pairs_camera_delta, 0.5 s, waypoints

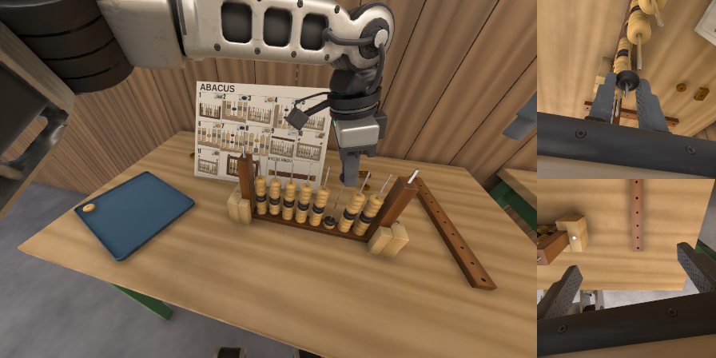R 416 -70 254, 0 76 66, 100 1 -2, 110. L 154 -9 342, 23 76 60, 17 -64 75, 24. Base. Head 1 41. Camera 401, 0 -76 -66

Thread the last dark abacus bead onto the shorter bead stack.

R: position x=+0 y=+0 z=+0 | L: position x=+0 y=+0 z=+0 rotation rx=+0.1 ry=-0.1 rz=-0.3 grip=+12 | base forward=+0 left=+0 turn_left=+0.0 | head pan=-0.1 tilt=-0.2
